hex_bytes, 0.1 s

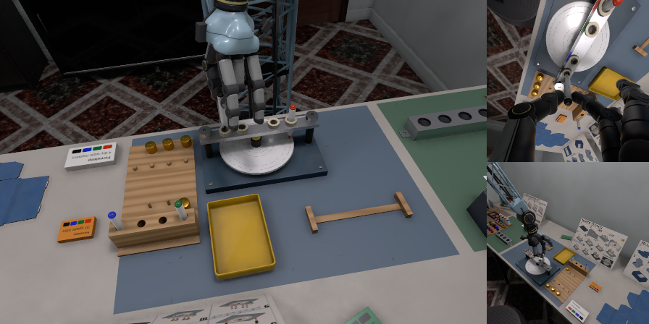R -69 420 539, -18 97 -17, 55 -4 -83, 10, tips 0 -18 176, 30 95 176, 0 15 178, -30 95 176. Base. Camera 620, -4 77 64, 100 6 0

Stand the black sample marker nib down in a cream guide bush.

8167F684F800800800FFF800800800800800800800800800800800800800800800
